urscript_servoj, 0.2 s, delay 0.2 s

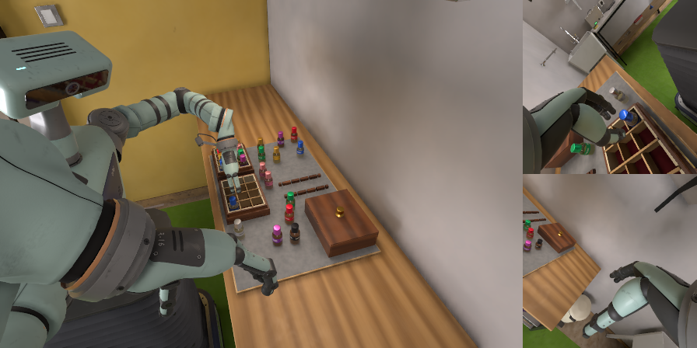R joints -36 101 101 108 151 -127 73, 336 -409 419, 0 0 -100, 100 0 0, 81, tips 13 -10 103, 18 89 104, 3 90 105. L joints 71 63 -53 124 114 -72 6, 406 81 120, 0 1 -100, -5 100 1, 29, tips 13 -19 104, 18 -60 106, 3 -59 105. Torso joints 183. Base. Camera 360 -557 685, 16 75 -64, 96 -27 -7
servoj([-0.6351, 1.7631, 1.7642, 1.8934, 2.6272, -2.2098, 1.2781]) # right
rq_move(0) # right
set_thumb([0.013, -0.010, 0.103]) # right
set_index([0.018, 0.089, 0.104]) # right
set_middle([0.003, 0.090, 0.105]) # right
servoj([1.2437, 1.0972, -0.9192, 2.1641, 1.9873, -1.2613, 0.1009]) # left
rq_move(165) # left
set_thumb([0.013, -0.019, 0.104]) # left
set_index([0.018, -0.060, 0.106]) # left
set_middle([0.003, -0.059, 0.105]) # left
set_torso([0.183])
set_base([0.000, 0.000, 0.0000])

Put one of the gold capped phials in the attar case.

servoj([1.1284, 1.3077, -0.8300, 2.0766, 2.0475, -1.1973, 0.0057]) # left
rq_move(164) # left
set_thumb([0.012, -0.019, 0.104]) # left
set_middle([0.003, -0.060, 0.106]) # left
set_base([0.000, 0.000, -0.0004])
